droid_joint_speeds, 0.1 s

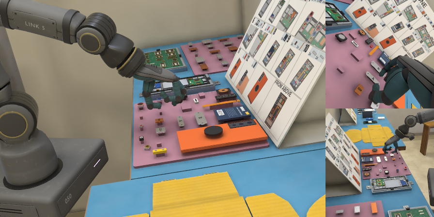R joints -32 -17 -30 125 8 32 -26, 431 40 47, 4 2 -100, 94 35 4, 12, tips 14 22 91, 14 56 92, 6 36 62. Torso joints 367. Base. Camera 667 -633 352, -32 86 -39, 95 28 -14

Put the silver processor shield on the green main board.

[-0.03, -0.03, -0.33, 0.06, 0.16, 0.04, -0.40, 0.84, 0.000, 0.000, 0.000, 0.000, 0.000, 0.000, 0.000, 0.000, 0.000, 0.000, 0.000, 0.000, 0.00]
